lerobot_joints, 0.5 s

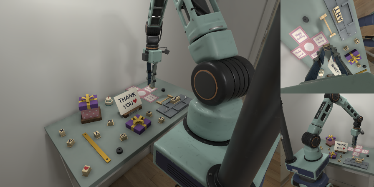R joints 18 36 -13 101 14 50 -113, 461 -211 944, -5 9 -99, -96 26 7, 23. Torso joints 403. Base. Camera -98 383 1358, 63 -58 -51, -69 -73 -3
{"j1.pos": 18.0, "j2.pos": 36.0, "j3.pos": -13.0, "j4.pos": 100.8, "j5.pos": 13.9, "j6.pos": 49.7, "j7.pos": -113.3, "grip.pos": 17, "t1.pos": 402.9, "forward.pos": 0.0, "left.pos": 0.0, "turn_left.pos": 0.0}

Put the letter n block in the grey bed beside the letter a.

{"j1.pos": 27.5, "j2.pos": 33.8, "j3.pos": -12.1, "j4.pos": 112.5, "j5.pos": 10.5, "j6.pos": 43.2, "j7.pos": -134.2, "grip.pos": 0, "t1.pos": 402.1, "forward.pos": 0.0, "left.pos": 0.0, "turn_left.pos": 0.0}
